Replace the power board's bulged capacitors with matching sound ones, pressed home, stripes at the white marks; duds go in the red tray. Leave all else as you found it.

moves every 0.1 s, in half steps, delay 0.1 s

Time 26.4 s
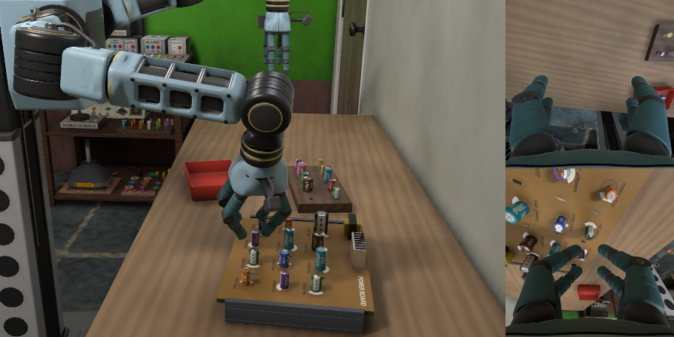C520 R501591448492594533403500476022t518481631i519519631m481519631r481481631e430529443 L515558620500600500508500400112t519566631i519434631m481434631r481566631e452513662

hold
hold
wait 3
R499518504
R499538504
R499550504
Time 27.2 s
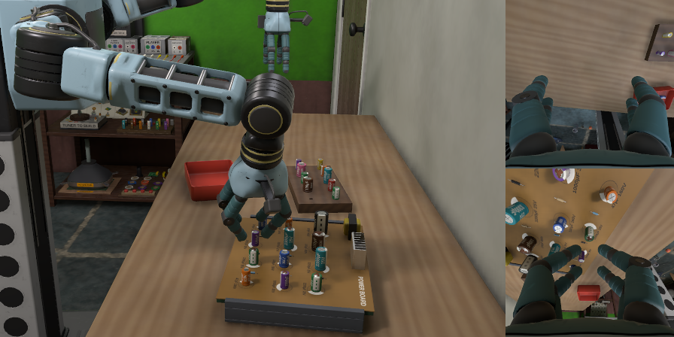C520 R501593448492594533403500476022t518481631i519519631m481519631r481481631e430529443 L515558620500600500508500400112t519566631i519434631m481434631r481566631e452513662

R498546502
R496530503
hold
hold
Rt500504500i500495500m500496500r500505500
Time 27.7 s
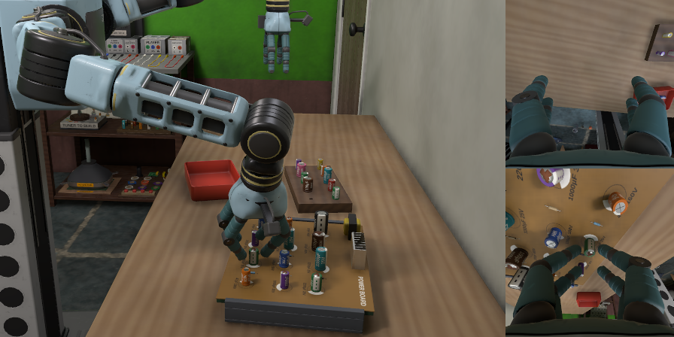C520 R501600448491594533403500475022t518481631i519519631m481519631r481480631e432531443 L516558620500600500508500400112t519566631i519434631m481434631r481566631e452513662

hold
Rm500496500
Rt500504500i500495500m500496500r500505500
Rt500504500m500496500r500504500
Rt500499500i500499500m500499500r500501500
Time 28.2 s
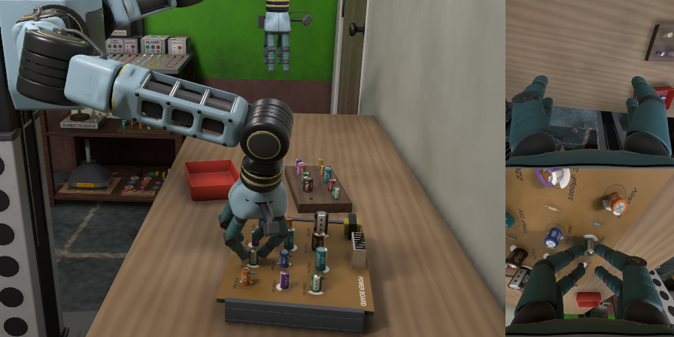C520 R501600448492594533403500476013t518485631i519514631m481515631r481486631e432531443 L515558620500600500508500400112t519566631i519434631m481434631r481566631e452513662

Rt500514493i500477488m500478489r500522489
Rt500527483i500460470m500462472r500538472
Rt500531480i500456463m500460466r500540466
Rt500529482i500458466m500467472r500533471
Ri500458465m500466472r500534471
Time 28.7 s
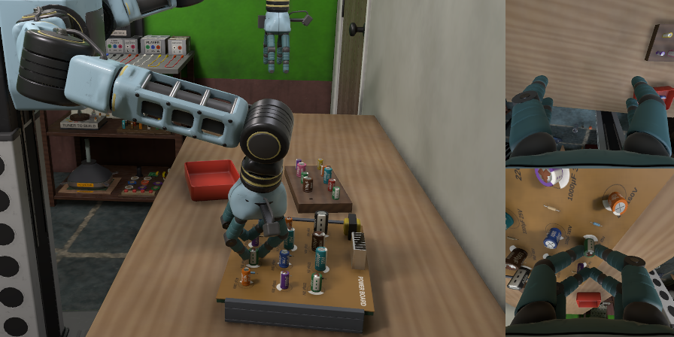C520 R501601448491594533403500476008t518488629i519512630m481505627r481496627e432531443 L515558620500600500508500400112t519566631i519434631m481434631r481566631e452513662

Ri500457465
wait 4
R500494502
hold
hold
hold
R498482500
R498468500
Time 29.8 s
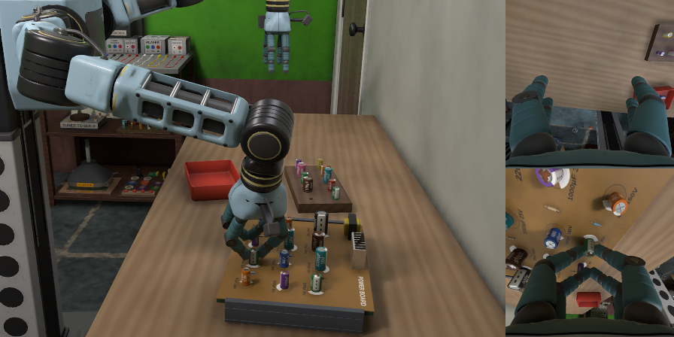C520 R501601448491594533403500476008t518488629i519512630m481505627r481496627e432531443 L515558620500600500508500400112t519566631i519434631m481434631r481566631e452513662

R498444502
R497424509i500458466m500467473r500533472
R491420534502498500500
R484424563504494501500
R474444605507490503500
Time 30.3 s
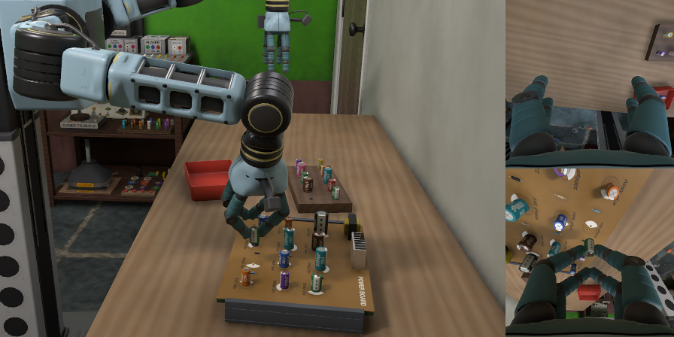C520 R501590450492594533403500475008t518488629i519512630m481505627r481496627e430529443 L515558620500600500508500400112t519566631i519434631m481434631r481566631e452513662

R467466637509488503500i500457465m500467472
R464482658511486504500
R463488664511486504500e507492503
R461492664513486504500e517488507
R461494664513486504500e528486512
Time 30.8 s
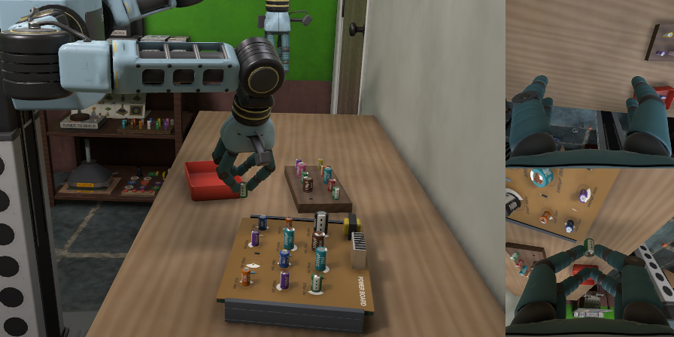C520 R495582476488592537405500468008t518488629i519512630m481505627r481496627e427529442 L515558620500600500508500400112t519566631i519434631m481434631r481566631e452513662

R462496666513486506500e541486516
R462496666513486506500e552482522
R462498666511486506500
R461500664511486506500
R461504664511486506500
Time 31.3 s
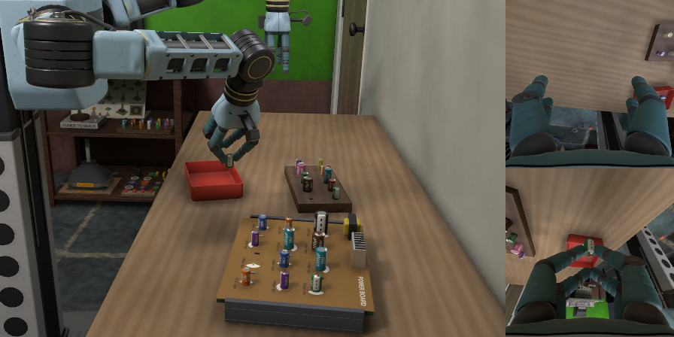C520 R488581510481589542409500458008t518488629i519512630m481505627r481496627e435526445 L515558620500600500508500400112t519566631i519434631m481434631r481566631e452513662

R461506664513486504500
R462508666513486504500
R463510662513486506500e592490583
R465520649511488506500
R470534628509490505500
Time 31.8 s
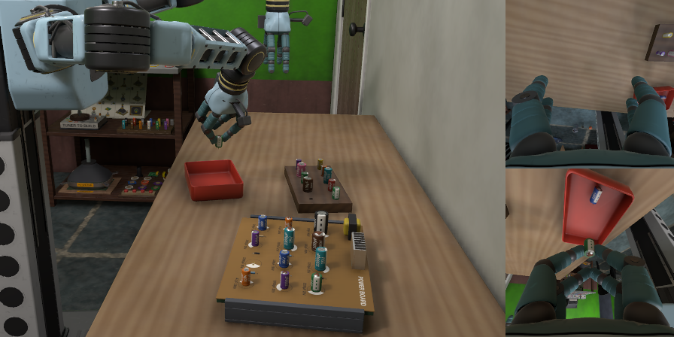C520 R480582544473585545414500449008t518488629i519512630m481505627r481496627e453523457 L515558620500600500508500400112t519566631i519434631m481434631r481566631e452513662

R477548587507494503500
R487554545
R494544515
hold
hold
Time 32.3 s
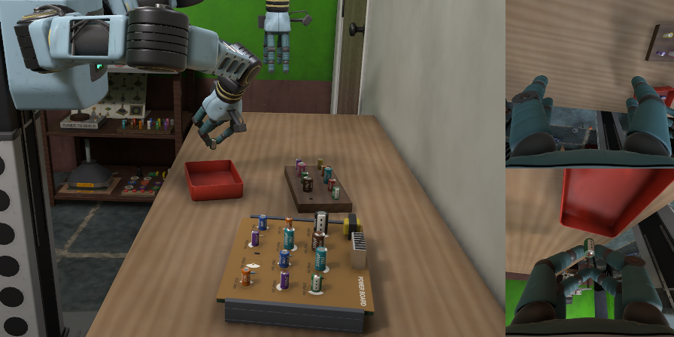C520 R477590562468582547417499444008t518488629i519512630m481505627r481496627e463525469 L515558620500600500508500400112t519566631i519434631m481434631r481566631e452513662

hold
hold
Rt501528483i499457464r500534471
hold
R498500498
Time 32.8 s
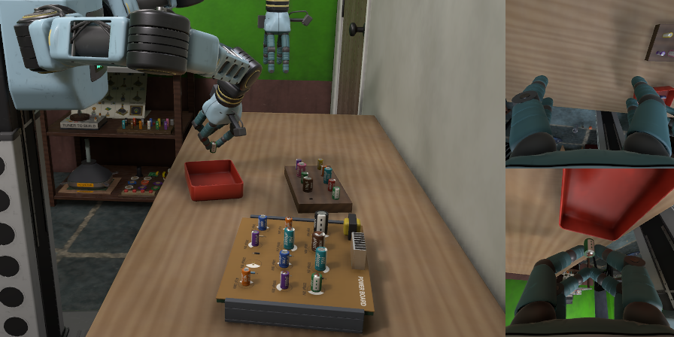C520 R477592562468582547417500445008t518488629i519512630m481505627r481496627e463526469 L515558620500600500508500400112t519566631i519434631m481434631r481566631e452513662

R498502498
hold
hold
hold
R497516496
R499534494
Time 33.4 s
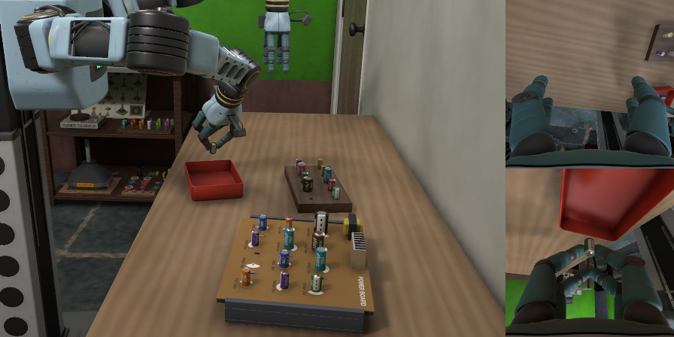C520 R477593562468582547417500445008t519488629i519512630m481505627r481496627e463526469 L515558620500600500508500400112t519566631i519434631m481434631r481566631e452513662

R499554492
R499560492
R499554494
R497540494t499522489i500465475m500473481r500527480
R498522498t500508497i500486494m500490495r500510495
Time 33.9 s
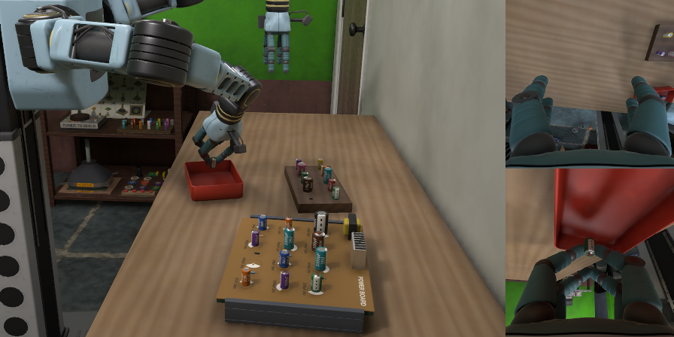C520 R477601560468582547417499445008t519488629i519512630m481505627r481496627e463530469 L515558620500600500508500400112t519566631i519434631m481434631r481566631e452513662

Rt500499500i500501500m500501500r500499500
Rt500497500i500503500m500503500r500497500
Rt500496500i500503500m500503500r500497500
hold
hold
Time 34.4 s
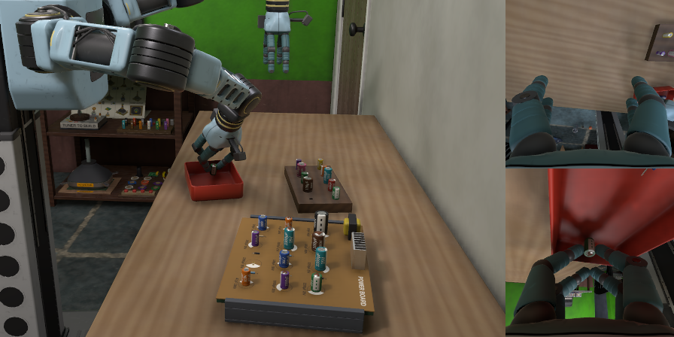C520 R477605560468582547417500445014t519484630i519515631m481508628r481493628e464532470 L515558620500600500508500400112t519566631i519434631m481434631r481566631e452513662

Ri500503500m500506502r500493502
Rt500499501i500503500m500508502r500491502
Rt500498501i500503500m500508502r500491502
Rm500506502r500494502
Rr500496501
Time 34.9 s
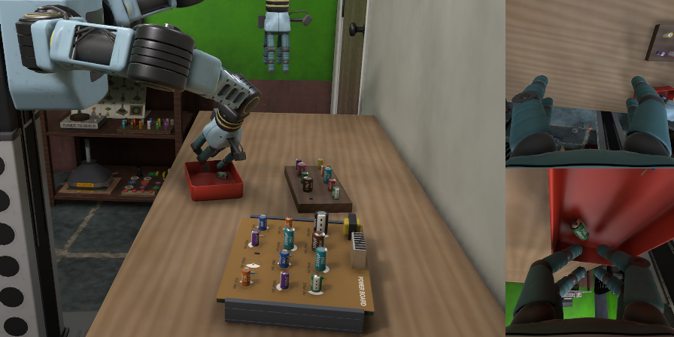C520 R477605560468582547417500445019t519482630i519518631m481514629r481486629e464532470 L515558620500600500508500400112t519566631i519434631m481434631r481566631e452513662

Rm500503501
hold
hold
R498476500
R500452498
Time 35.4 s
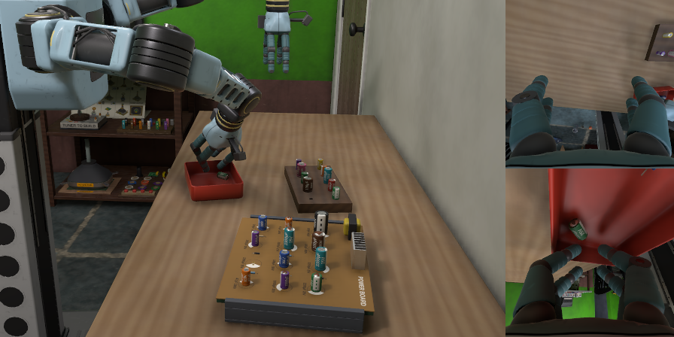C520 R477605560468582547417500445022t519481631i519519631m481519631r481481631e464532470 L515558620500600500508500400112t519566631i519434631m481434631r481566631e452513662

R517428489497496496500e495464495
R539424476493490493500
R574442456484482486500
R602466441477474481500
R623484430472470478500
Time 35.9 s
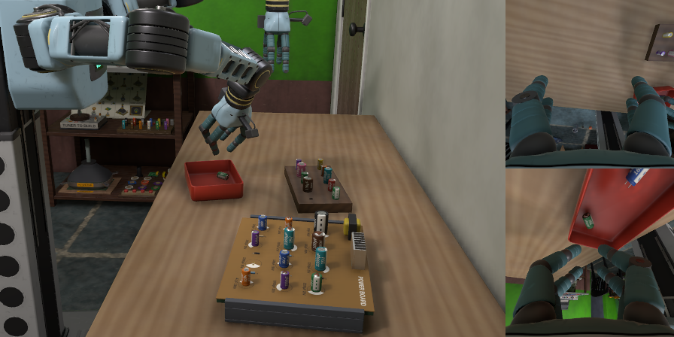C520 R482593556469585543419501441022t519481631i519519631m481519631r481481631e463525469 L515558620500600500508500400112t519566631i519434631m481434631r481566631e452513662

R630492425472468476500
R631496420474468474500
R631500418473468472500
R631506418475468470500e522494551
R631512418477468467500
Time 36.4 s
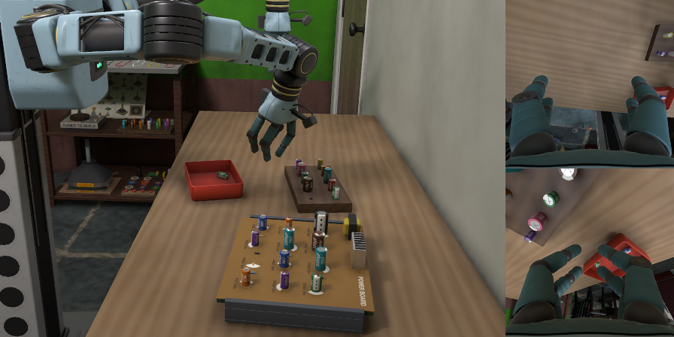C520 R512592539479596518436500423022t519481631i519519631m481519631r481481631e467523477 L515558620500600500508500400112t519566631i519434631m481434631r481566631e452513662

R629514419479468467500
R623518422479470469500
R597522436484476474500
R568524455489482480500
R536520474
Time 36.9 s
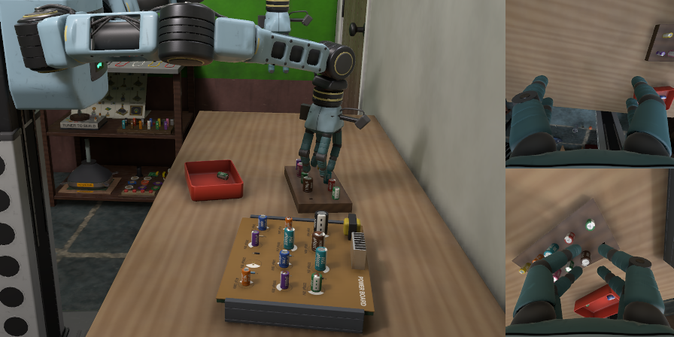C520 R537595523496600502453500412022t519481631i519519631m481519631r481481631e472525487 L516558620500600500508500400112t519566631i519434631m481434631r481566631e452513662

hold
hold
hold
hold
hold
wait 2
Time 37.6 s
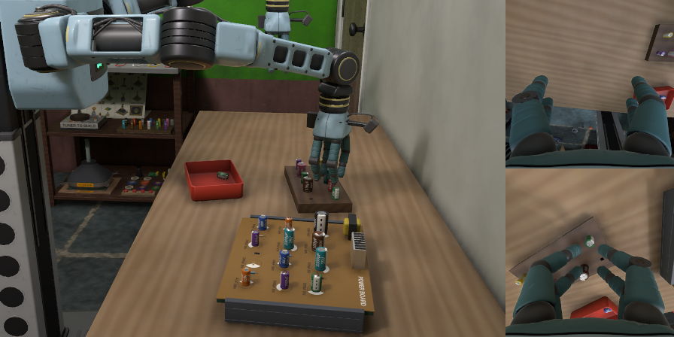C520 R541597521500600500456500410022t519481631i519519631m481519631r481481631e472526489 L515558620500600500508500400112t519566631i519434631m481434631r481566631e452513662

hold
R498514500
R496530501
R496542501
R496540501
hold
R498512498
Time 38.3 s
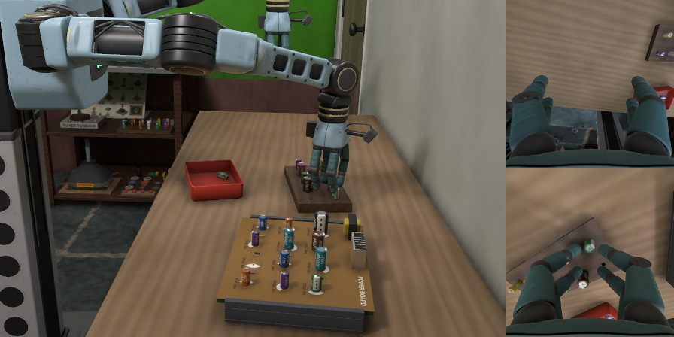C520 R541602521500600500456500410022t519481631i519519631m481519631r481481631e473529490 L515558620500600500508500400112t519566631i519434631m481434631r481566631e452513662

hold
Rt499504500i500496500m500496500r500504500
R496498501
Ri500496500m500496500
Rt500504500i500496500m500496500r500504500
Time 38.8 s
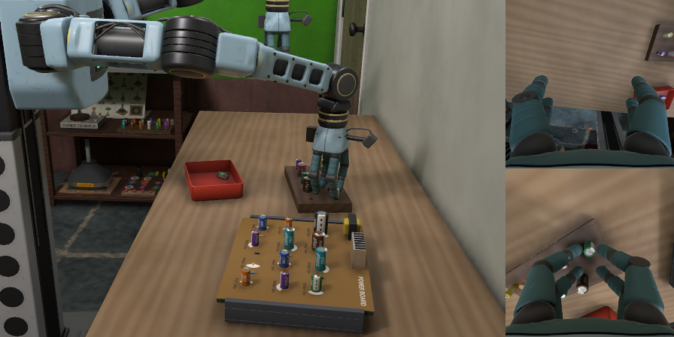C520 R541605521500600500456500410019t519483631i519518631m481518631r481482631e473530490 L515558620500600500508500400112t519566631i519434631m481434631r481566631e452513662

Ri500496500m500496500r500504500
Rt500502500i500498500m500498500r500502500
Rt500514493i500477488m500478489r500521489
Rt500527483i500459470m500462472r500538472
Rt500531478i500455461m500459464r500541464
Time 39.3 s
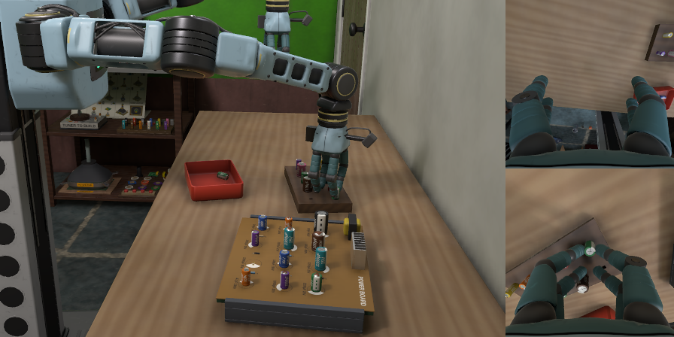C520 R541605521500600500456500410011t518487630i519514631m481510630r481490629e473530490 L515558620500600500508500400112t519566631i519434631m481434631r481566631e452513662

Rt500528482i500457465m500467471r500533472
Rt500528482i500456464m500466471r500534471
Ri500456463m500466470
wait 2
R498480500
R498460500
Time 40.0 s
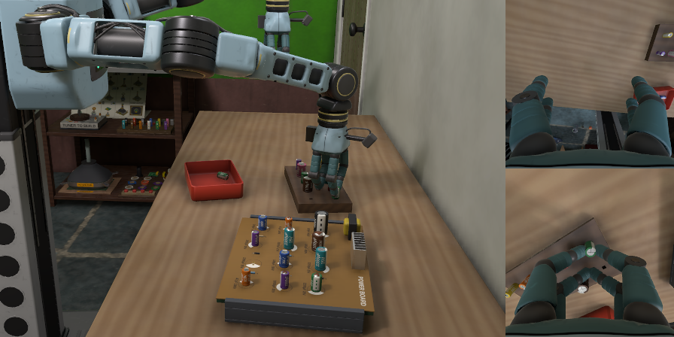C520 R541605521500600500456500410008t518489629i519513630m481505627r481495627e473530490 L515558620500600500508500400112t519566631i519434631m481434631r481566631e452513662

R498430500
R493412495
R481408473498504500500
R465420445498508500500
R447444411496512501500e458458416
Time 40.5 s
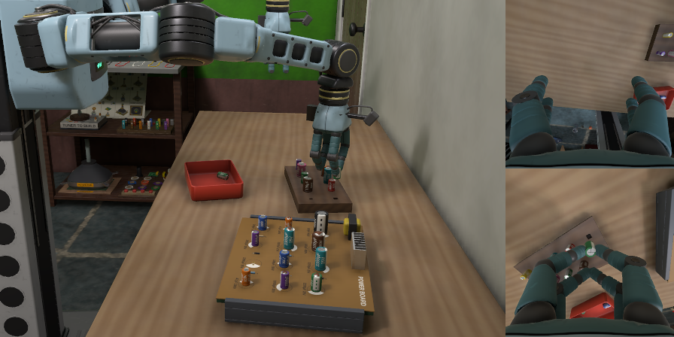C520 R540592520500600500456500410008t518489629i519513630m481505627r481495627e471524487 L515558620500600500508500400112t519566631i519434631m481434631r481566631e452513662

R433466387496516503500
R425482372497518505500
R420490369497518505500
R420494367497518505500
R420498367497518505500
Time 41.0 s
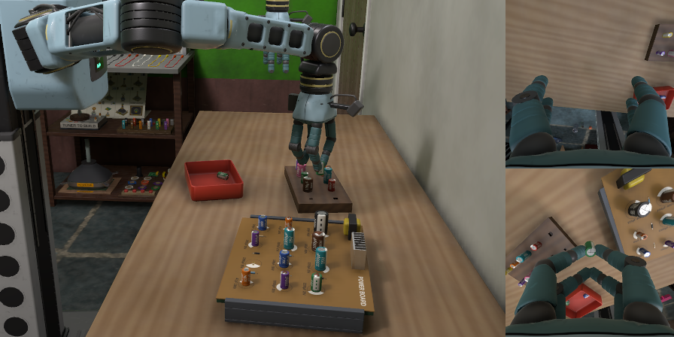C520 R528584498500600498447498415008t518489629i519513630m481505627r481495627e459517466 L515558620500600500508500400112t519566631i519434631m481434631r481566631e452513662

R422502367497518505500
R422504369497518505500
R422506369497518505500
R420510369497518505500
R423514373495518505500t501527483i500456462
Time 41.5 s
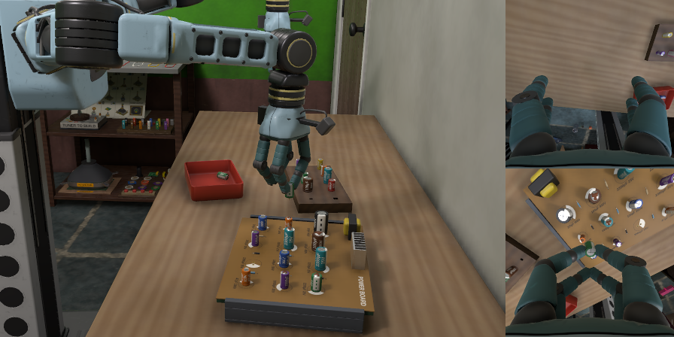C520 R512584470497600497436496423008t518489629i519513630m481505627r481495627e440521448 L515558620500600500508500400112t519566631i519434631m481434631r481566631e452513662

R429522382495518505500
R448538415
R468558450
R487566480
R495560495
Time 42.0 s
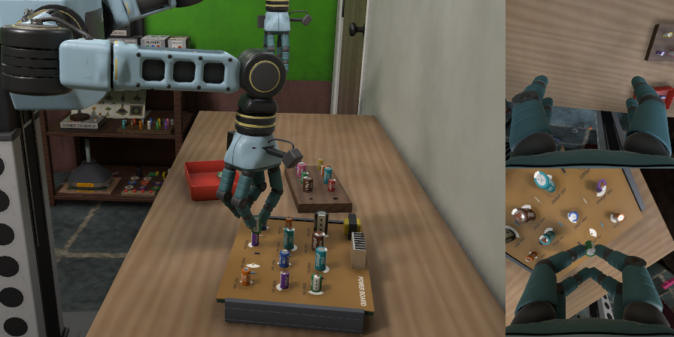C520 R499590449495600495429493430008t519489629i519513630m481505627r481495627e426528442 L515558620500600500508500400112t519566631i519434631m481434631r481566631e452513662

R498540500
hold
hold
hold
hold
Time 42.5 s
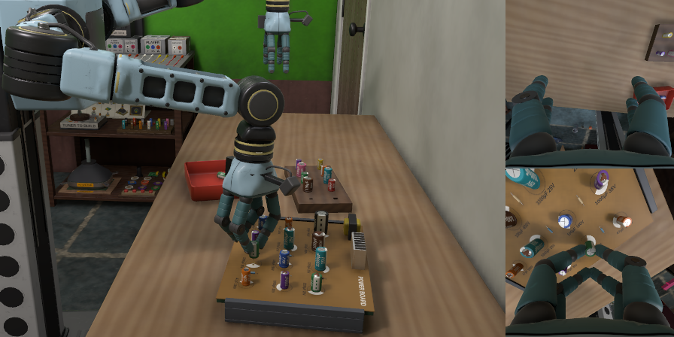C520 R499598448494600495429492430008t519489629i519513630m481505627r481495627e427529442 L515558620500600500508500400112t519566631i519434631m481434631r481566631e452513662

hold
hold
Rt499527484i500455461
R496496503
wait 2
R498498502
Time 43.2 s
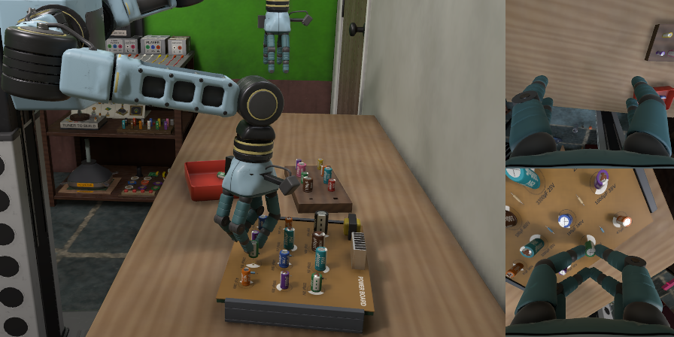C520 R499598448494600495429492430008t518489629i519513630m481505627r481495627e427529442 L515558620500600500508500400112t519566631i519434631m481434631r481566631e452513662

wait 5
R498502502500502498500
R498506502
R498510502
R498508502
R498506502
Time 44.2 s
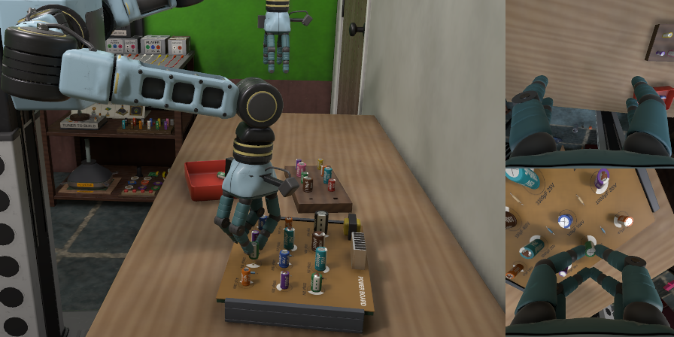C520 R499599448495600495428493431008t518489629i519513630m481505627r481495627e427529442 L515558620500600500508500400112t519566631i519434631m481434631r481566631e452513662

R498506502
hold
hold
hold
hold
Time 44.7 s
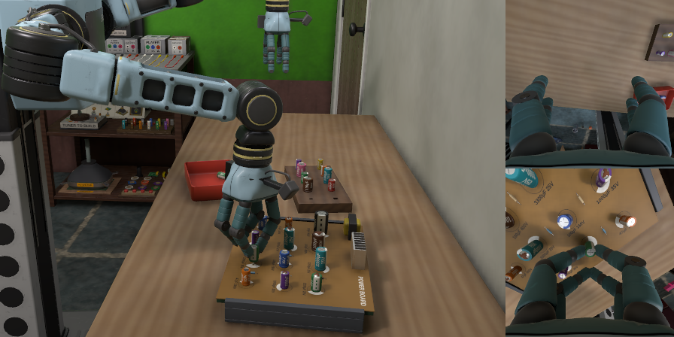C520 R499600448495600494428493431008t518489629i519513630m481505627r481495627e427530442 L515558620500600500508500400112t519566631i519434631m481434631r481566631e452513662

hold
hold
R496504501
R498508500
R498512500t501526485m500466471r500534472
R498514500
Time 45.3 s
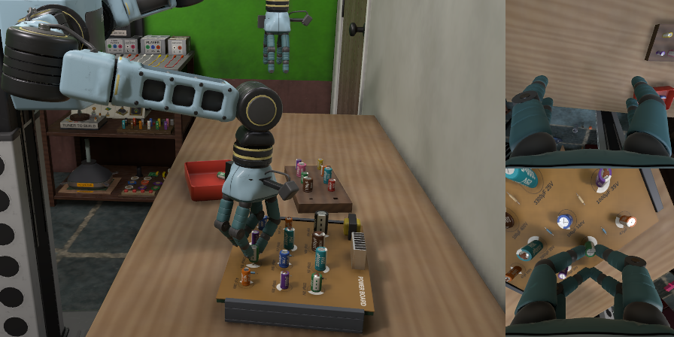C520 R499601448495600494428493431008t518489629i519513630m481505627r481495627e427530442 L515558620500600500508500400112t519566631i519434631m481434631r481566631e452513662

R498516500502500500500
R498518498
R498522498
R498524498t500528482i500457465
R498528498
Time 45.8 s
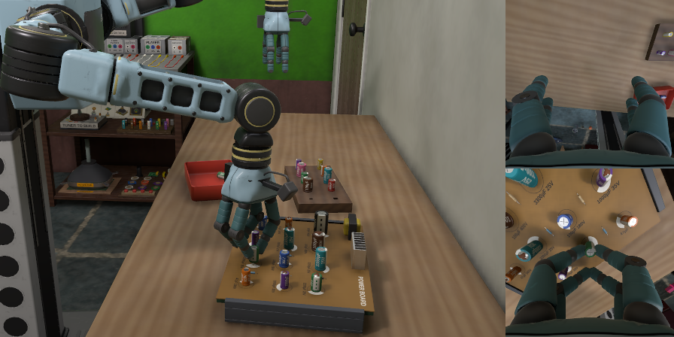C520 R499601448496600494428493431007t519489629i519513630m481505627r481495627e427530442 L515558620500600500508500400112t519566631i519434631m481434631r481566631e452513661

R498526498
R498526498t500528482i500455463m500465470r500535470
Rt500529481i500454461m500464468r500536468
Ri500453459m500463466r500536466
hold
hold
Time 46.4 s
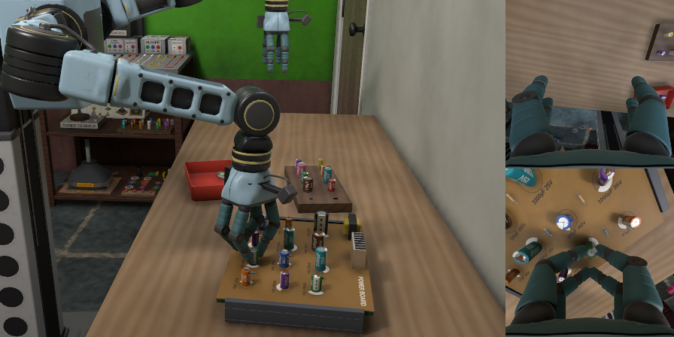C520 R499602448497600494428493431007t519490628i519514630m481505627r481496627e428530442 L515558621500600500508500400112t519566631i519434631m481434631r481566631e452514661

R498508498
R498496500t500530480i500453458m500463465r500537466
R498494500
R498492502
hold
Rt500530480i500453459m500463466r500536467
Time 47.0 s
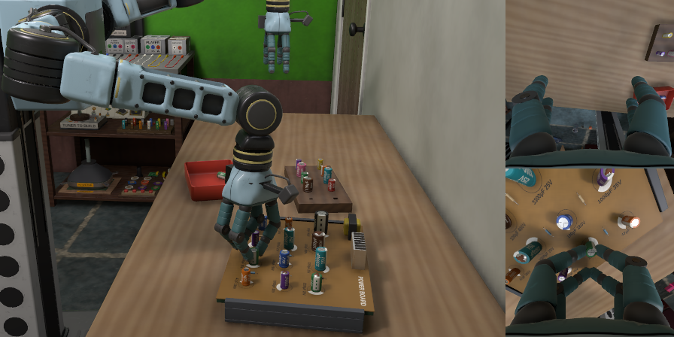C520 R499602448495600495428493431007t518490628i519514630m481505627r481496627e427530442 L516558620500600500508500400112t519566631i519434631m481434631r481566631e452514661

R498494502
Rt500529481i500454461m500464468r500536468
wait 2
R498496502t500516492i500472485m500479487r500521487
Rt500501500i500501500m500499500r500499500
R498498502t500498500i500502500m500502500r500498500
Rt500496500i500503500m500503500r500496500
hold
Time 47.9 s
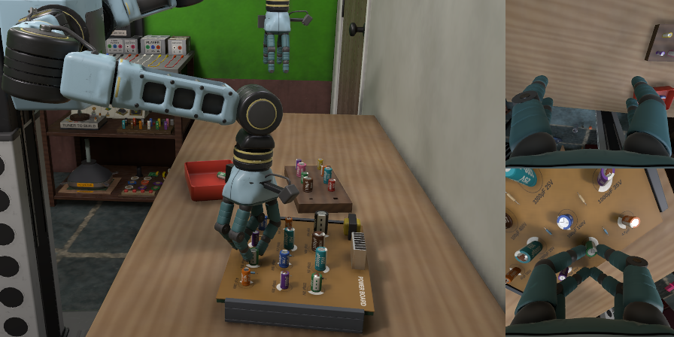C520 R499602448495600495428493431012t518488629i519516631m481506628r481493628e427530442 L515558620500600500508500400112t519566631i519434631m481434631r481566631e452513662

hold
Rt500501500m500501500
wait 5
Rt500495501i500503500m500508502r500493502
Rt500494502m500510502r500491503
Rt500493502i500503500m500510503r500490503
Ri500502500m500507502r500493502
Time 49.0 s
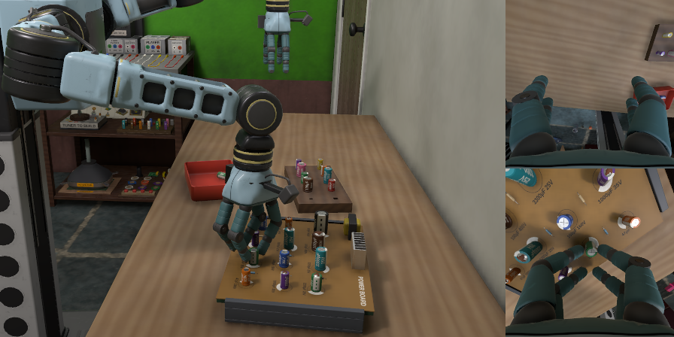C520 R499602448495600495428493431018t518485629i519519631m481511629r481488628e427530442 L515558620500600500508500400112t519566631i519434631m481434631r481566631e452513662

Rm500505501r500495501
hold
Rt500499500
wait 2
R498476502
R500454498500502500500
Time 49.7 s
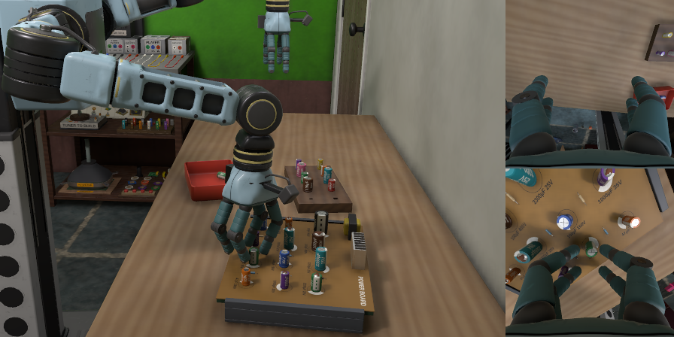C520 R499602448495600495428493431026t518479631i519521631m481521631r481479631e427530442 L515558620500600500508500400112t519566631i519434631m481434631r481566631e452513662

R512432484502516498500
R527428465503534495500t500503500i500497500m500497500r500503500
R549448438503560493500t500508498i500486496m500487496r500513496
R564476419505576491500t500503500i500497500m500497500r500503500e556478523
R559504424503572493500t500511496i500483493m500484494r500516494
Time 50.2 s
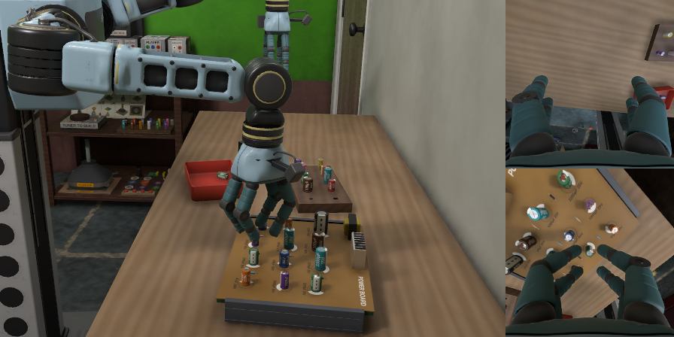C520 R504590442497600498415496448016t518483630i519515630m481516629r481485629e428528442 L515558620500600500508500400112t519566631i519434631m481434631r481566631e452513662

R543516442501554494500t500498501i500504502m500504502r500496502
R522514470499530496500i500505502
R506508489
R500502498
hold
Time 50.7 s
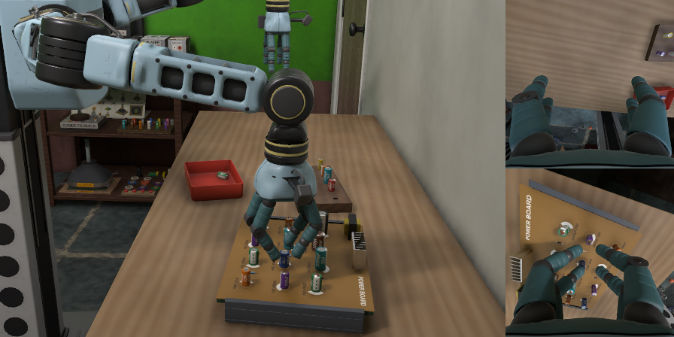C520 R512592432500600501403500476018t518482631i519517631m481517631r481483631e437526446 L515558620500600500508500400112t519566631i519434631m481434631r481566631e452513662

hold
hold
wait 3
R496518503
R498538502
R498548502
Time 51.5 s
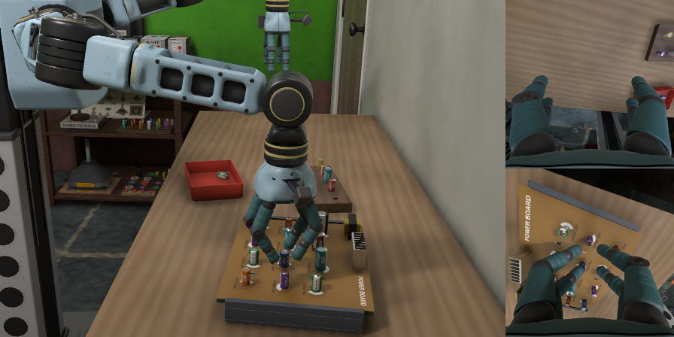C520 R512594432500600500403500476019t518482631i519518631m481518631r481483631e437526446 L515558620500600500508500400112t519566631i519434631m481434631r481566631e452513662

R498544500500500498500
R498528500
hold
hold
Rt500504500i500495500m500495500r500505500
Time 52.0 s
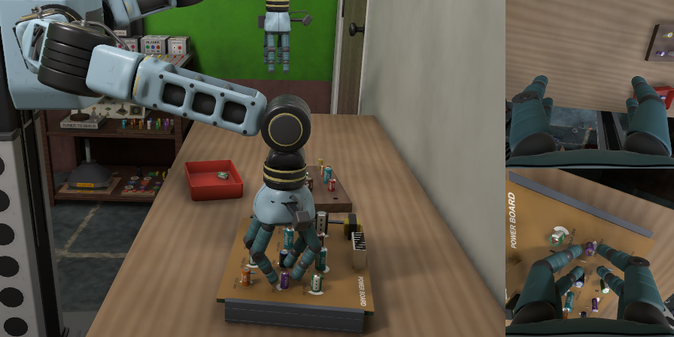C520 R512601432500600500403500476019t518482631i519518631m481518631r481483631e438529447 L515558620500600500508500400112t519566631i519434631m481434631r481566631e452513662

hold
Rt500504500i500495500r500505500
Rt500504500i500495500m500495500r500505500
Rt500504500m500496500
Rt500507497i500488495m500489495r500511495
Rt500520489i500468480m500470481r500530481
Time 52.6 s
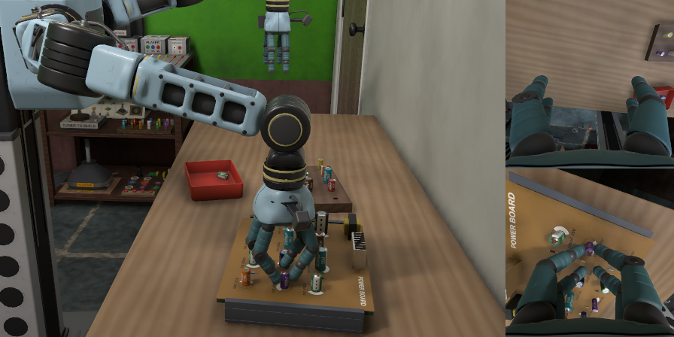C520 R512601432500600500403500476010t518487631i519513632m481512631r481488631e438529446 L515558620500600500508500400112t519566631i519434631m481434631r481566631e452513662

Rt500529480i500457464m500461467r500539467
Rt500525484i500461470m500468475r500532475
Rt500525485i500461470
Rt501525485i500459468m500467474r500533474
Rt501521489i500465476m500473481r500527481
